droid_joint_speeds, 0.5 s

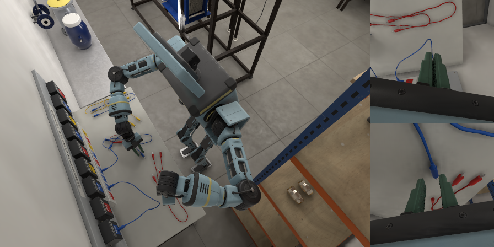R joints 97 25 -105 93 97 -43 -40, 449 5 819, -9 52 -85, -98 -18 -1, 24. L joints 129 71 -84 109 103 -105 16, 428 382 1139, 6 -4 -100, 43 91 -1, 3. Torso joints 454. Base. Camera 452 580 2128, -24 -41 -88, -86 51 -1

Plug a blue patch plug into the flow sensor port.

[-0.09, -0.04, -0.02, -0.07, -0.06, 0.05, -0.01, 0.78, 0.00, 0.00, 0.00, 0.00, 0.00, 0.00, 0.00, 0.94, 0.000, 0.000, 0.000, 0.000]
